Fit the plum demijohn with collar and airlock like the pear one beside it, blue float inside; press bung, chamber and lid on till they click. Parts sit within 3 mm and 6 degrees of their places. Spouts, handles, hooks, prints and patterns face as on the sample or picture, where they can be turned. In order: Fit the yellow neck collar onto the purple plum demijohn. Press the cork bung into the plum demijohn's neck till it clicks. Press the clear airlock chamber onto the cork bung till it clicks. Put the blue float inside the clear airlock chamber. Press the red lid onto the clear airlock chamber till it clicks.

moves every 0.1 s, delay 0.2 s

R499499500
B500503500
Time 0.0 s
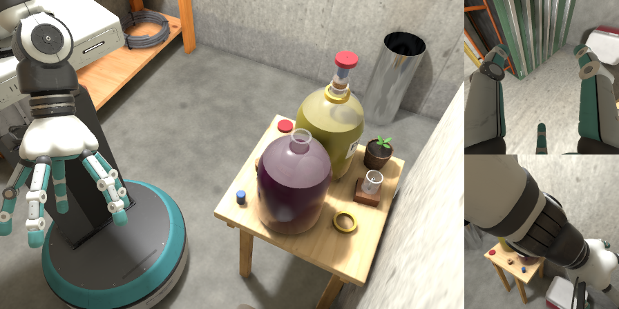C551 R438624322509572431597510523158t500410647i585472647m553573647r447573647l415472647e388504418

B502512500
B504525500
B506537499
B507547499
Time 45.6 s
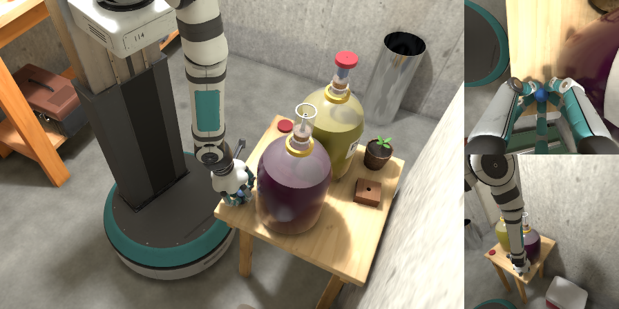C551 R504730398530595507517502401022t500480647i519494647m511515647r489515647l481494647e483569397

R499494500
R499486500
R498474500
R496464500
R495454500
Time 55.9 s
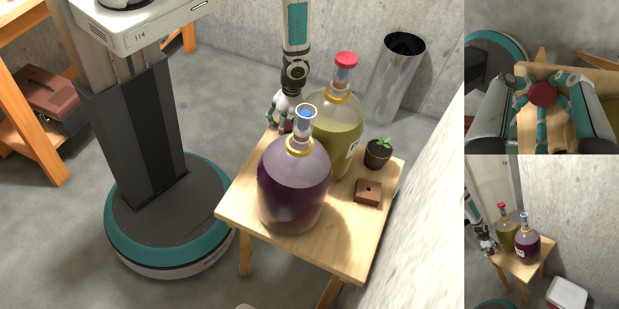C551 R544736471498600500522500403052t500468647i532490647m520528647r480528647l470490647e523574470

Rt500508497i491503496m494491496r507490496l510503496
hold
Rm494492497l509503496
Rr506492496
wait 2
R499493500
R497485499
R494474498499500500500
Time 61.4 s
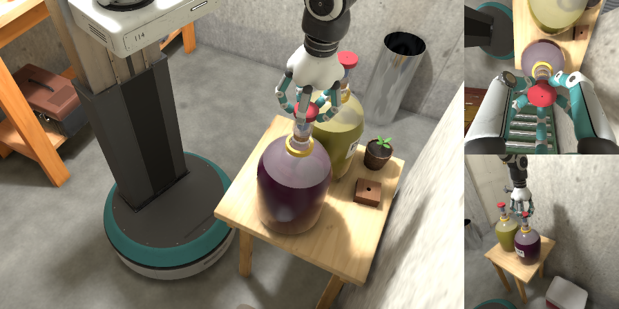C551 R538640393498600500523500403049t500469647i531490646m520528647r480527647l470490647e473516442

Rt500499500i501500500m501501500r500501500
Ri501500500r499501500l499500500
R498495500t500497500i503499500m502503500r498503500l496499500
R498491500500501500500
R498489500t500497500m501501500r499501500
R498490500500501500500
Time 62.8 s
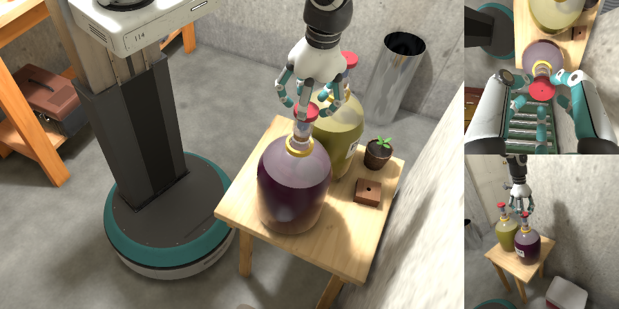C551 R538636393498600500523500403054t500466647i533489647m521529647r479528647l467489647e472515443

Rt500506500i495502500m496495500r503496500l506502500
R499500499500500499500t500504500i495502500m496495500r503496500l505502500
Rt500503499i495501498m497495498r503495498l505502498
Rt500508497i489503495m493490495r507490495l511504495
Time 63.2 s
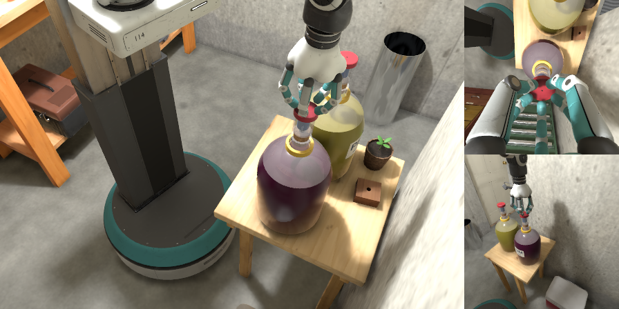C551 R538636393499600500523500403033t500477647i524492647m515521647r486520647l477492647e471515443

Rt500501499i499500499m499498499r501499499l502500499
Rt500498501i502500502m501502502r498502502l498499502
R498499500500500499500
R498500500m501502501
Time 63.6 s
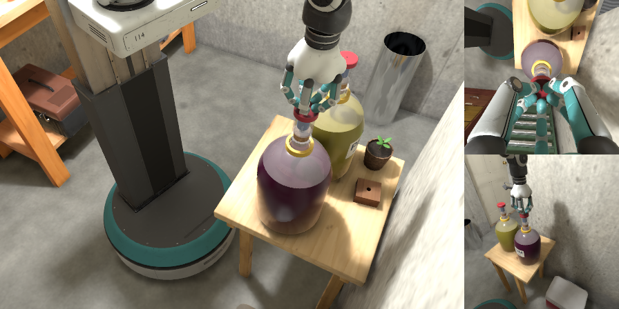C551 R538636392499600500522500403020t500481645i518494644m511514645r490514645l483495645e471515443

R498503500r500501500l499500500
R499506500
R499507500
R499511500
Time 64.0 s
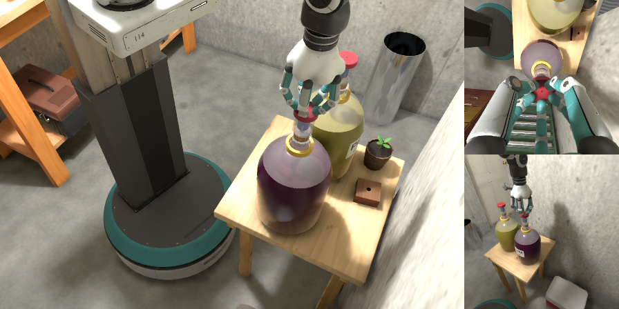C551 R538637392500600500523500403026t500479647i521494647m512517647r487517647l480494647e471515443

R499514500i500499500m501500500
R499517500
R499518500
R499516499r500501501l499500501
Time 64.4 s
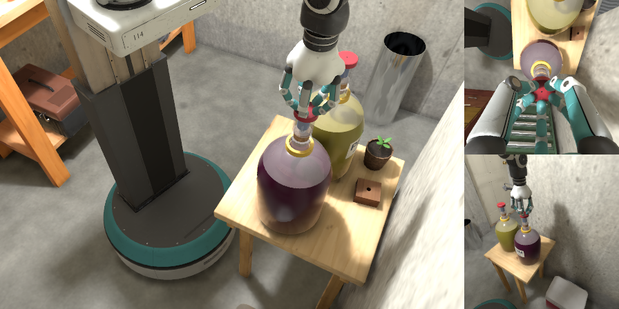C551 R538637392500600500523499403026t500479646i521494646m512517646r487517646l480493646e472515442

R499512499
R499507499t500503499i495501498m497496498r503496498l505501498
R499501500t500506497i490503496m495492496r506493496l509503496
R499495500t500507497i490503495m494492495r506492495l510503495
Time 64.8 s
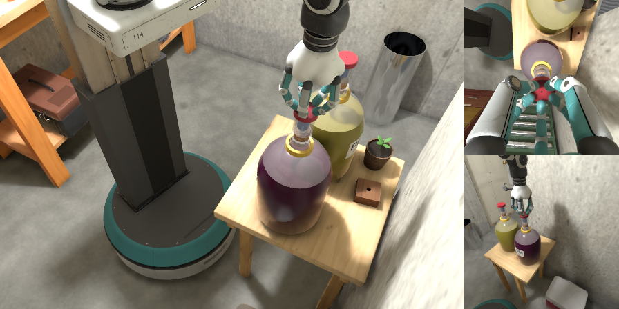C551 R538637392500600500523500403026t500479646i521494646m512517646r487517646l480493646e472516442

R499489499t500498501i504499502m503504502r498503502l496499502
R498486500t500495503
R497491501
hold
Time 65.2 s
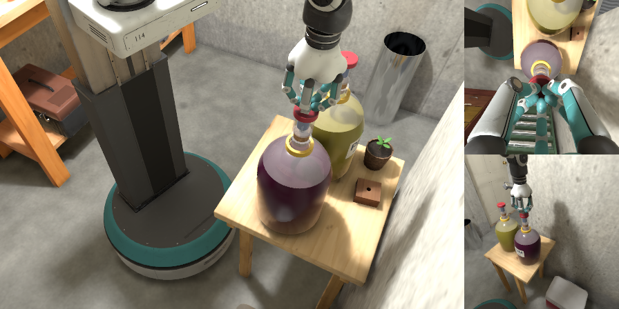C551 R538635392500600500523500403018t500482645i515495644m510513644r491513644l485495644e471515443

hold
R499499499
hold
hold
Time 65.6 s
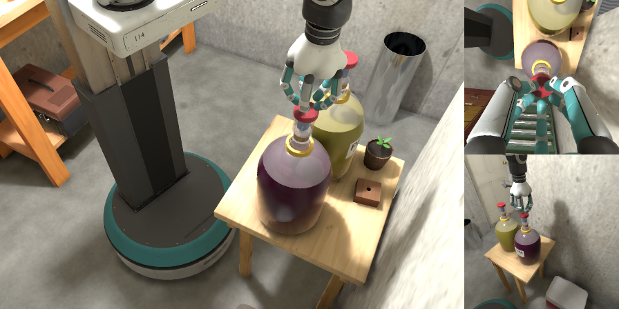C551 R538633392500600500522500403026t500479647i520494646m513517646r488517646l480494646e470514444

hold
R498494500t500496500i504499500m502503500r497503500l496499500
R498489501500500499500t500493500i507498500m504505500r495506500l493498500
R496482502498500497500t500490500i509497500m506508500r494509500l490497500
R493479504496500494500t500490500i510496501m507509501r493510501l489496501
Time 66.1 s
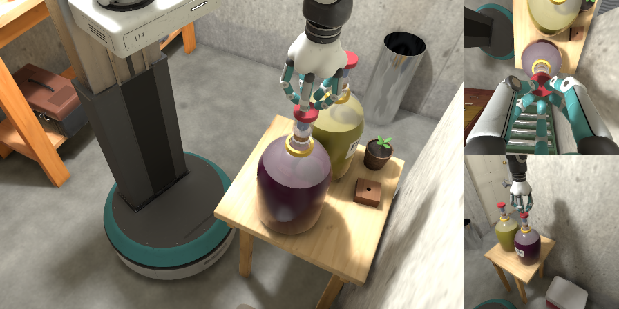C551 R538632392500600500523500403030t500477647i522493646m513519646r487518646l478493646e470514444

R489480506493500491500t500490500i510496501m506509501r494509501l490496501
R487485508492500489500i507497500m504506500r496506500l493498500
R487489509491500487500
R487492509490500487500
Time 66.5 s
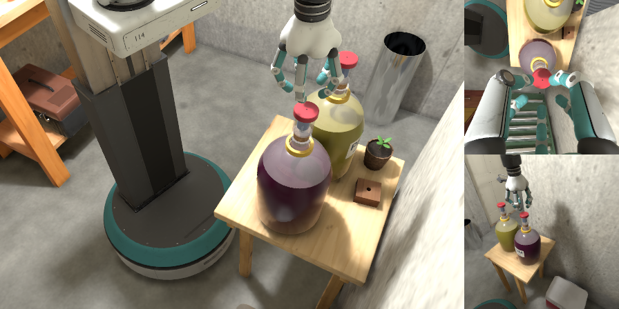C551 R535624394510599492522490403055t500464647i533489647m521529647r479529647l466489647e462509450

R486493508490500487500i501500500
R487494508491500488500
R488495507493500489500
R490496506494500491500
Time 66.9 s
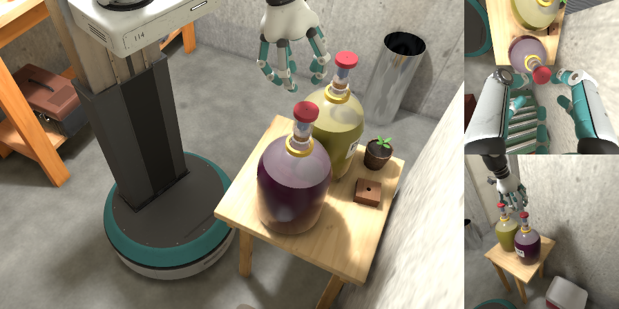C551 R531621397529593478519472406060t500462647i536488647m522531646r478531646l464489647e448505461

R493498503495500494500
R496498502497500496500
R498499501
hold
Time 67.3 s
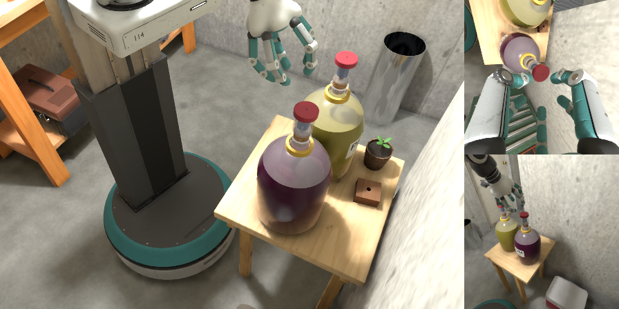C551 R528619400539587470515462409060t500462647i536488647m522531646r478531646l464489647e439504467

hold
hold
hold
hold
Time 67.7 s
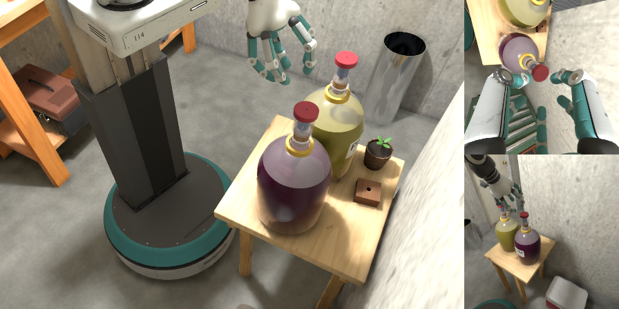C551 R528619400540587470514462409060t500462647i536488647m522531646r478531646l464489646e439504468

hold
hold
hold
hold
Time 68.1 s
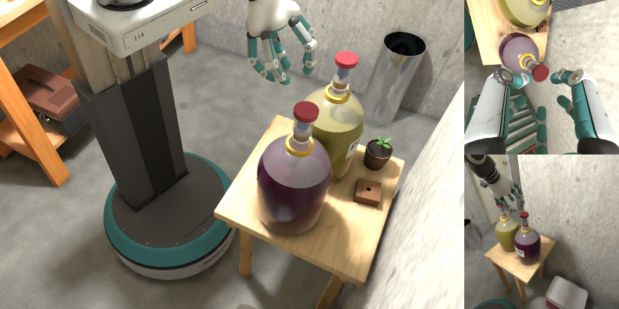C551 R528619400540587470514462409060t500462647i536488647m522531646r478531646l464489646e439504468

hold
hold
hold
hold
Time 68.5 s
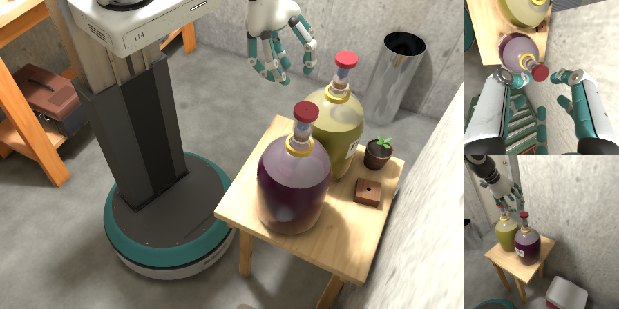C551 R528619400540587470514462409060t500462647i536488647m522531646r478531646l464489646e439504468

done
